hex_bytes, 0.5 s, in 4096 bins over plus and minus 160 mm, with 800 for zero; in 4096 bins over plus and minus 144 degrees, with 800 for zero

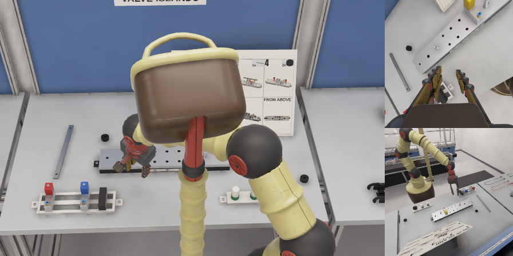R -151 1274 1073, -9 94 33, 81 25 -52, 40. Base. Camera 1386, 1 72 70, 100 -1 0

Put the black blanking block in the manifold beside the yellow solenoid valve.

2B95FB7AC7D5820651B20800800800
